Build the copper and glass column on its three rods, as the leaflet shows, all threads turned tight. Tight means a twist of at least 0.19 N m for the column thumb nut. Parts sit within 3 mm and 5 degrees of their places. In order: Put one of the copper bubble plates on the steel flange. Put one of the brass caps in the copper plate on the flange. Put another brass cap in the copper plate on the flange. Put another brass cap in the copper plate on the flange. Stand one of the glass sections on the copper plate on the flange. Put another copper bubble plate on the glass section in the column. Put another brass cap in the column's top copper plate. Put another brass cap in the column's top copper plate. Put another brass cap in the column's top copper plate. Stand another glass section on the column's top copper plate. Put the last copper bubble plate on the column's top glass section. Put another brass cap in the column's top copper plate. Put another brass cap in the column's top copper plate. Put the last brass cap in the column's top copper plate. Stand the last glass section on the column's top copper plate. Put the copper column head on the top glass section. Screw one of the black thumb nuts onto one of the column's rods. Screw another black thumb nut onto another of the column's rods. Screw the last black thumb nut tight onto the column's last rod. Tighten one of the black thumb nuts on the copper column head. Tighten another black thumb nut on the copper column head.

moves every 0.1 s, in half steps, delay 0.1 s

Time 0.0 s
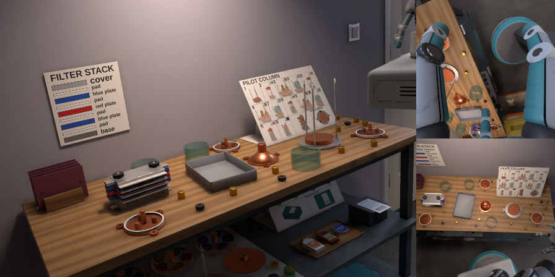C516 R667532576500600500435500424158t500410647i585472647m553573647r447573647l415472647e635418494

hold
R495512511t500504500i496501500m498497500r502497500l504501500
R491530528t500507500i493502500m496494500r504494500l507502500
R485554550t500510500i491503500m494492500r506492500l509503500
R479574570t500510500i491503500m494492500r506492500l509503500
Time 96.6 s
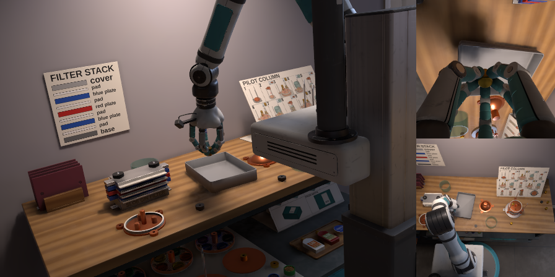C516 R489592551493598518537486592015t500483645i515495644m508513645r490512645l485494645e541451502

R598442561497508498500t500519487i475507483
R598442561496510500500
R598442561496510500500
R598440561497508498500t500520487i474507482m485477481r518479481l527510480
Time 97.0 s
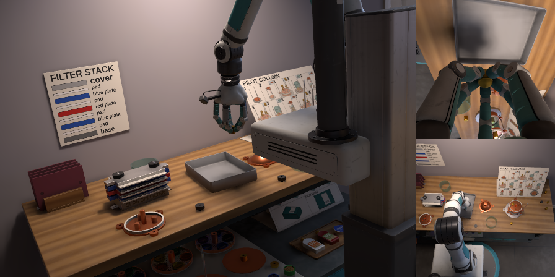C516 R510580564494599515543489590015t500483645i515495644m508513645r490512645l485494645e556445500

R598440561497508498500t500521486i473507480m485476480r519478479l528511478
R598442561497508498500
R598442561497510498500
R598442561495510497500
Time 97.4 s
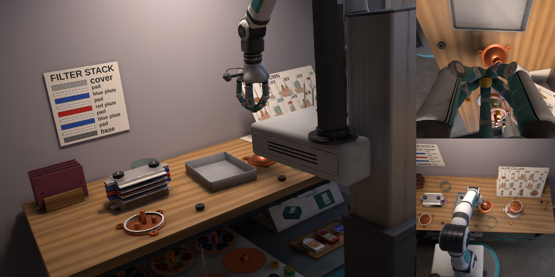C516 R530568577495599512548492588015t500483645i515494644m509512645r491512645l485495645e565443496

R598446561495508497500
R602450564498508496500
R603456565498510496500
R605466566497510498500
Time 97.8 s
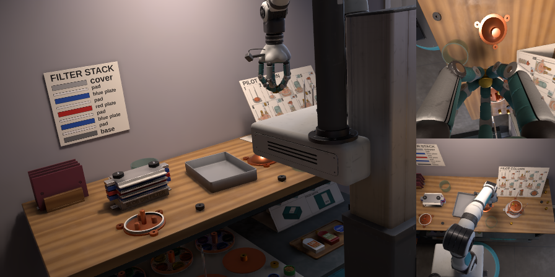C516 R552556590497600509553494584015t500483645i515494644m509512645r491512645l485495645e570443497

R606478569495510497500
R609486568495510497500
R609492568497510498500
R608498565497510498500
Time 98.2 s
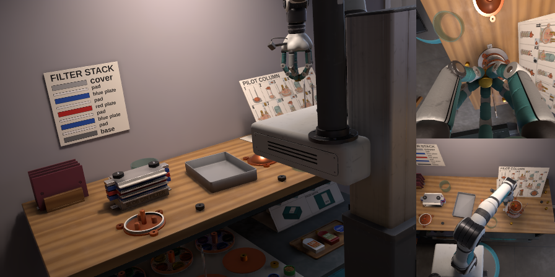C516 R575552605498600505559497580015t500483645i515494644m509512645r491512645l485495645e574446508

R603500562497508498500
R592502557498508496500
R563512539499506497500i473508480m484477480r518478480l528509478
R533522519
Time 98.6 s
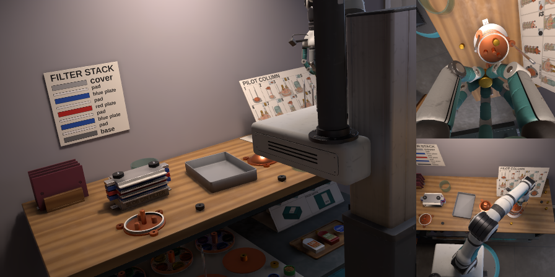C516 R595553618500600503564498577015t500483645i515494644m509512645r491512645l485495645e580452521

R511514505
R504502498
R500498496
hold
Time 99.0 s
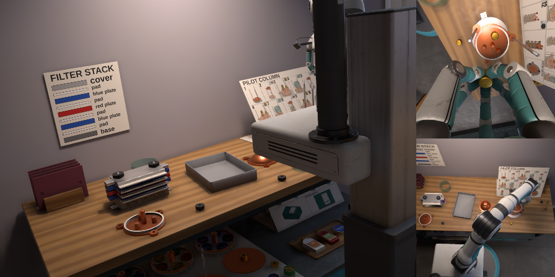C516 R598555620500600503564498576015t500483645i515495644m509512645r491512645l485495645e582454525

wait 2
R498498496
hold
R498498496
hold
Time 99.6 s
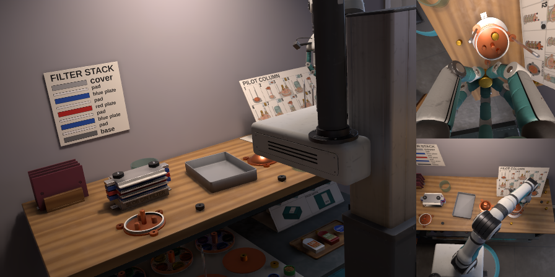C516 R598556620500600503564498576015t500483645i515495644m509512645r491512645l485495645e582454525

hold
hold
R502522497
R502550497
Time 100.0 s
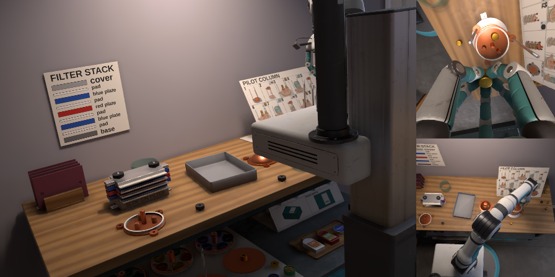C516 R598556620500600503564498576015t500483645i515495644m509512645r491512645l485495645e582454525

R501576498
R501588498
R499596497
R499592497
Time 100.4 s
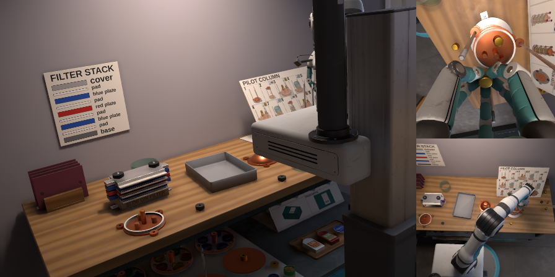C516 R598574620500600503564498576015t500483645i515495644m509512645r491512645l485495645e583458530

R500578496
R502564497
R501546498t500522485i473508481m485476480l528510478
R501534498
